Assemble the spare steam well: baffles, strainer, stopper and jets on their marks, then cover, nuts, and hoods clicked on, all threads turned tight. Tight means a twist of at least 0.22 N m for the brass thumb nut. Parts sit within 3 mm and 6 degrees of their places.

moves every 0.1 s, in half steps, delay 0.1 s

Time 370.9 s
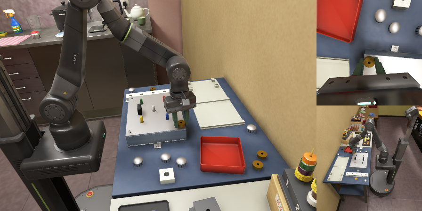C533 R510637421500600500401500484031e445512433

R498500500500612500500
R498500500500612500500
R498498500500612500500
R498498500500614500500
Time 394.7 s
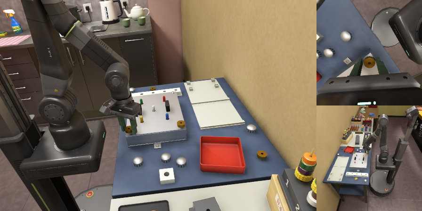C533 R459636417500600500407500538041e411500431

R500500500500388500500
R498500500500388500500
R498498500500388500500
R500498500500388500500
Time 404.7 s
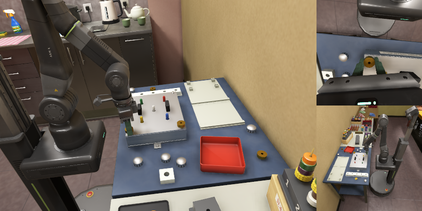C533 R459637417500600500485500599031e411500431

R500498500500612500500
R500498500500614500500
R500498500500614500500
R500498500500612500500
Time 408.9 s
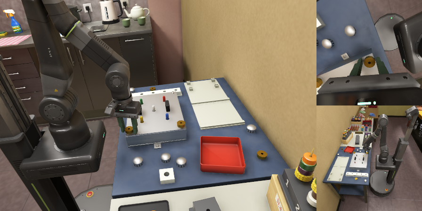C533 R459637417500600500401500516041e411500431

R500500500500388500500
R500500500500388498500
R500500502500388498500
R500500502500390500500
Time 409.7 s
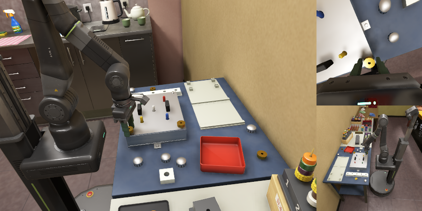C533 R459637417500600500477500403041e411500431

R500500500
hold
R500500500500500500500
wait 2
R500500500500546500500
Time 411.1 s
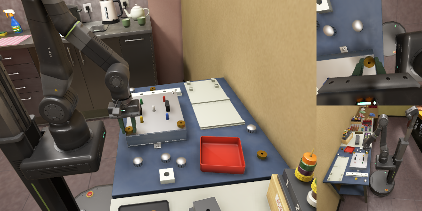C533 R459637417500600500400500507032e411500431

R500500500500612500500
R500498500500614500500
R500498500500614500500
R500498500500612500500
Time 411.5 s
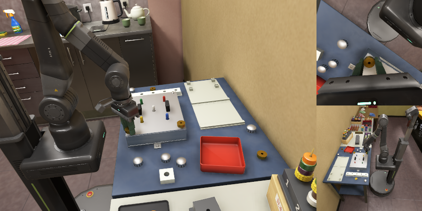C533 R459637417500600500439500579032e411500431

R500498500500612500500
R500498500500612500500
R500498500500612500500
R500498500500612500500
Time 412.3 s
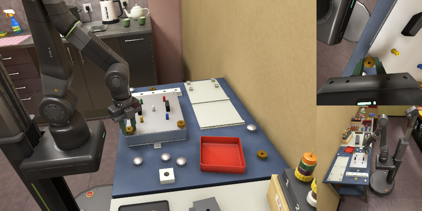C533 R459637417500600500584500554032e411500431

R500498500500612500500
R500498500500612500500
R500498500500612500500
R500498500500612500500
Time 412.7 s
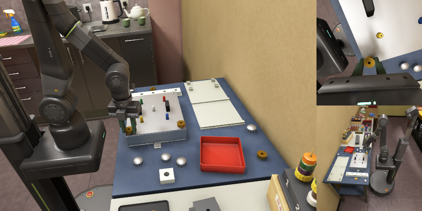C533 R459637417500600500596500473032e411500431

R500498500500612500500
R500498500500612500500
R500498500500606500510
R500498500500568500509
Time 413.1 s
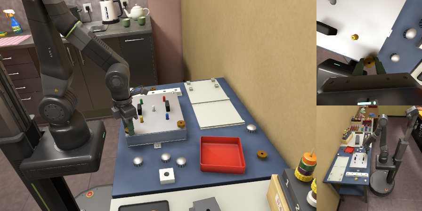C533 R459637417500600500545500411032e412500431

R500498500500528500500
hold
hold
hold
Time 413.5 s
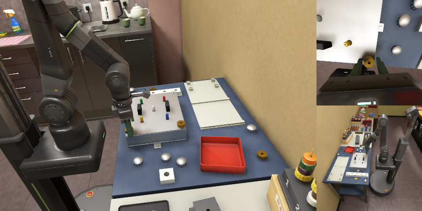C533 R459637417500600500525500403041e411500431

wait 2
R498500500500454500500
R498500500500408500500
R500500500500390500500
R500498500500388500500
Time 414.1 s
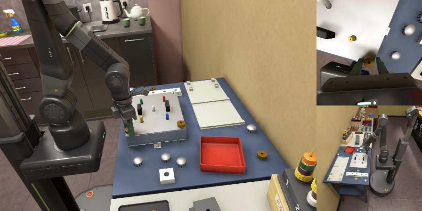C533 R459637417500600500555500417041e411500431

R500498500500386500500
R500500500500388500500
R500500500500388500500
R500500500500388500500
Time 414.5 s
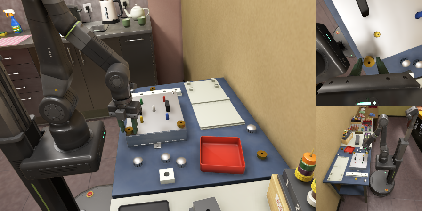C533 R459637417500600500597500475041e411500431

R498500502500388500500
R498500502500388500500
R500500500500388500500
R500500498500388500500
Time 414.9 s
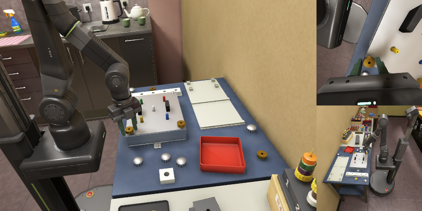C533 R459637417500600500577500563041e411500431

R500500500500388500500
R500498500500388500500
R500498500500388500500
R500500500500388500500
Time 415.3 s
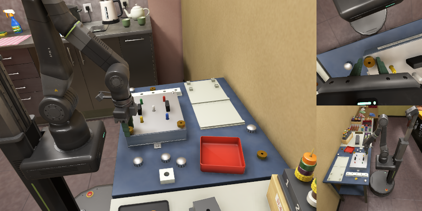C533 R459637417500600500515500599041e411500431

R500500500500388500500
R500500500500388500500
R498500500498388500500
R498500502498388500500
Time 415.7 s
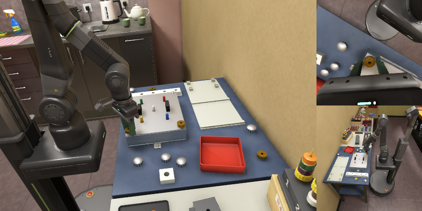C533 R459637417500600500429500571041e411500431

R500500502500388500500
R500500500500388500500
R500500500500388500500
R500500500500388500500
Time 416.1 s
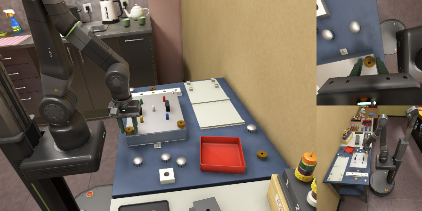C533 R459637417500600500400500495041e411500431

R500500500500388500500
R500500500500388500500
R498498500500388500500
R498498500500394500460
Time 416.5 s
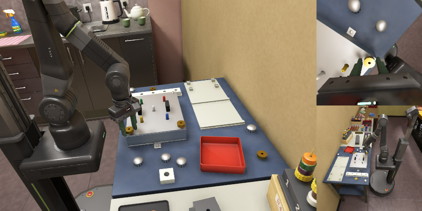C533 R459637417500600500436500423041e412500431

R500500500500430500500
R500500500500470500500
hold
hold
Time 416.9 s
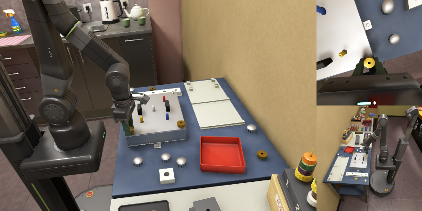C533 R459637417500600500484500401031e411500431

hold
hold
R500500500500542500500
R500500500500586500500
R500500500500602500500
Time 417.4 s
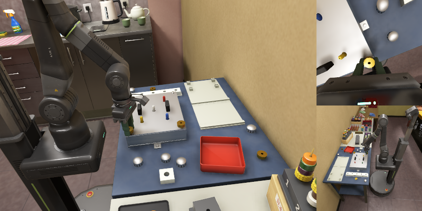C533 R459637417500600500473500404030e412500431

R500500500500604500500
R500500500500604500500
R500500500500604500500
R500500500500604500500
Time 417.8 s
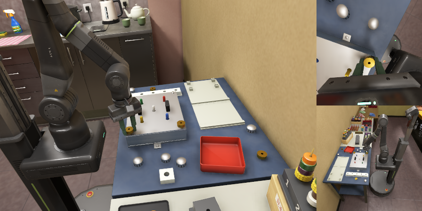C533 R459637417500600500409500458030e412500431

R500500500500602500500
R500500500500602500500
R500500500500604500500
R500498500500604500500
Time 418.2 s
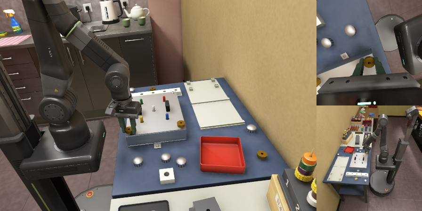C533 R459637417500600500405500533030e412500431

R500498500500604500500
R500498500500604500500
R500498500500604500500
R502498500500604500500
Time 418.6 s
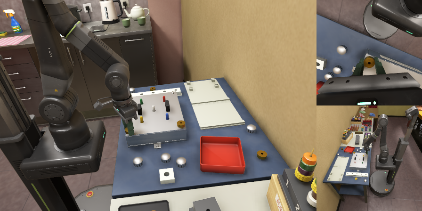C533 R459637417500600500455500589030e411500431

R502498500500602500500
R502498500500602500500
R502498500500596500500
R500498500500562500500
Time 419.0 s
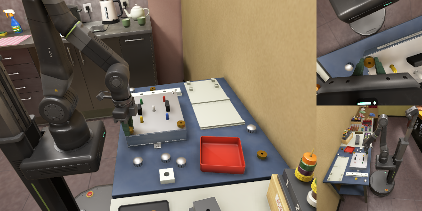C533 R459637417500600500529500596030e412500431

hold
hold
hold
R500498500500542500500
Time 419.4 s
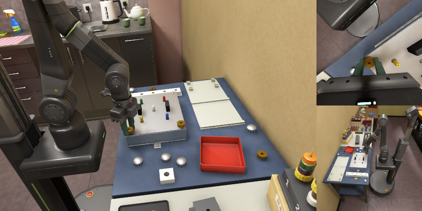C533 R459637417500600500546500589030e412500431

R500498500500584500500
R500498500500600500500
R500498500500600500500
R500498498500600500500
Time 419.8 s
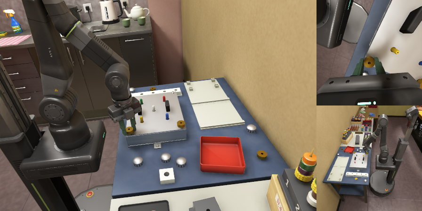C533 R459637417500600500587500549030e412500431

R500498498500600500500
R500498500500602500500
R500498500500596500500
R500498500500564500500
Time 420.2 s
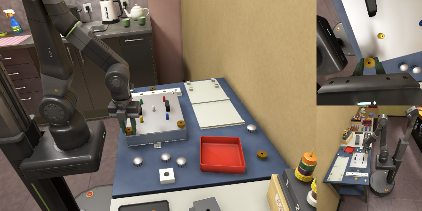C533 R459637417500600500598500479030e412500431

hold
hold
hold
R500498500500510500511
hold
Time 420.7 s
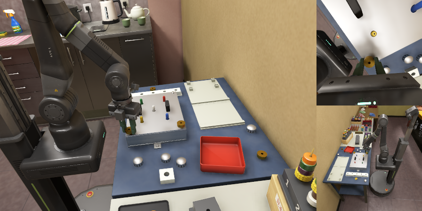C533 R459637417500600500593500464030e412500431

R500498500500508500500
hold
hold
hold
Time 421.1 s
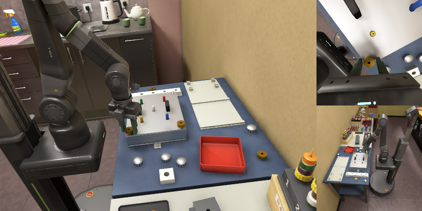C533 R459637417500600500592500461041e411500431

R498500500500476500500
R498500500500432500500
R500490500500424500500
R502470500500458500500
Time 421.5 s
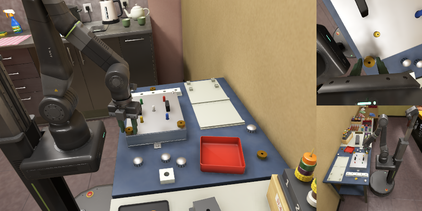C533 R459637417500600500598500482041e411500431

R512448498500484500508
R531428492500488500500
R559432486500482500500
R584454480500472502500
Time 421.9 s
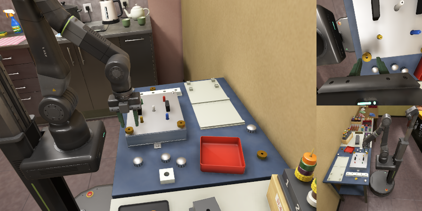C533 R461629416500600500600500504043e402499430

R602480476500466502500
R609494475500466500500
R607500475500466500500
R607500475500464500500
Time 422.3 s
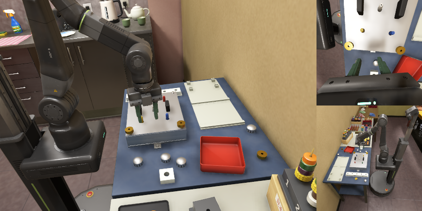C533 R482620411499600500596501528049e415501430

R607500475500464498500
R606500477500464498500
R604500476498464498500
R605500474498464498500
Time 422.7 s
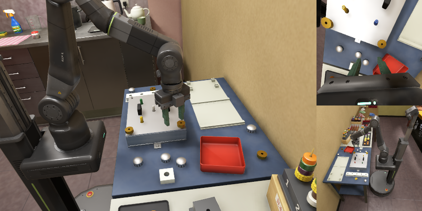C533 R506620406499600501585500553049e435507427

R605498474500464498500
R604498476500464500500
R604498476500464500500
R604500476500464498500
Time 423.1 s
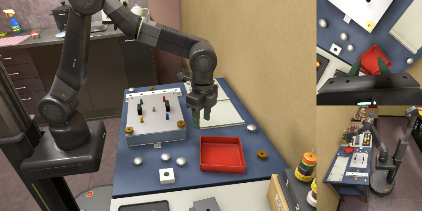C533 R529620401499600500568500574049e452516424

R605500474500466498500
R605498474498466498500
R604500476498464498500
R604504476500464498500
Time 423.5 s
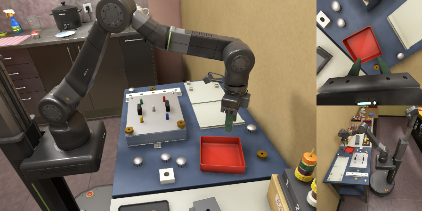C533 R552621395499600500546500589049e469530421

R596522477500468498500
R584550480500472498500
R559574486500480498500
R531592494500490498500
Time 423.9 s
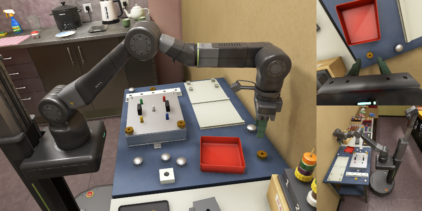C533 R571624391499600500525500597049e486552418

R508584499498496498500
R500564502
R498538502
R498518502
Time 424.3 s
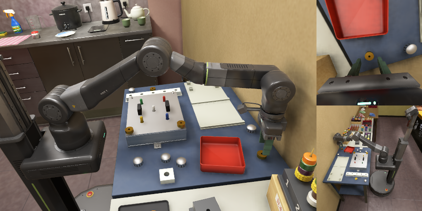C533 R577644389500600500518500598049e491563417

hold
hold
hold
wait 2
R496496501
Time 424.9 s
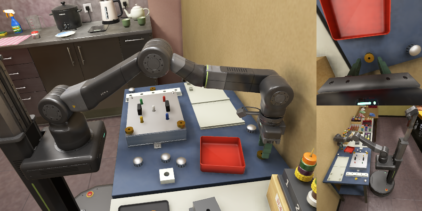C533 R577646389500600500518500598049e492564417

hold
hold
hold
R498512502
R496526501
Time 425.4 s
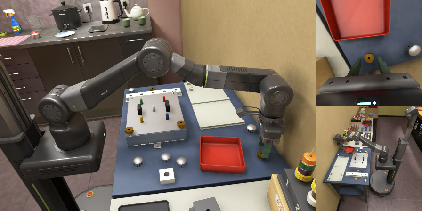C533 R577646389500600500518500598049e492563417

R496532501
R498524500500500500460
R498514500500500500460
R498506502500500500460
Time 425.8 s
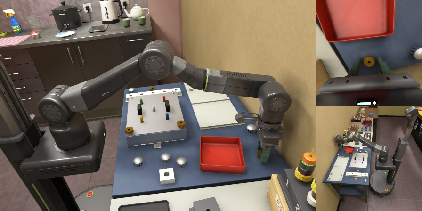C533 R577652389500600500518500598049e493566417

R498500502500500500460
R498500502
hold
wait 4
R498482502
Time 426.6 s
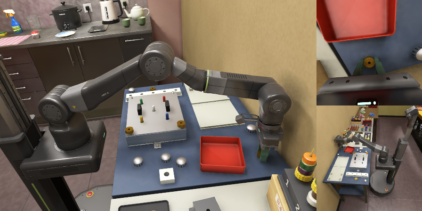C533 R577653389500600500518500598030e493566417

R498460502
R495426503500498500500
R490408511500496500500
R475412531500486500500
